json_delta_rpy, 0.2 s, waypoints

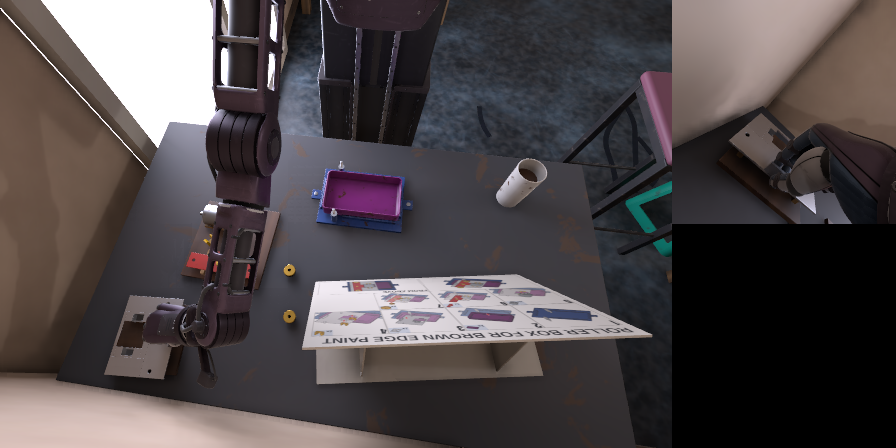R 551 -317 40, 2 -27 -96, 6 -96 27, 2, tips 12 31 105, 20 46 106, 5 45 106, -8 34 56, -18 33 50. Base. Camera 579 5 694, -41 -7 -91, -13 99 -1

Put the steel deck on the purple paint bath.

{"arm": {"position": {"x": -0.1, "y": -0.6, "z": 1.1}, "grip": 0.00, "thumb": {"thumb_x": 1.0, "thumb_y": 11.0, "thumb_z": -4.0}, "index": {"index_x": -1.0, "index_y": -4.0, "index_z": -2.0}, "middle": {"middle_x": -1.0, "middle_y": -5.0, "middle_z": -3.0}, "ring": {"ring_x": 0.0, "ring_y": 0.0, "ring_z": -1.0}, "little": {"little_x": 0.6, "little_y": -0.3, "little_z": -0.5}}, "base": {"forward": 0.0, "left": -0.1, "turn_left": 0.0}}
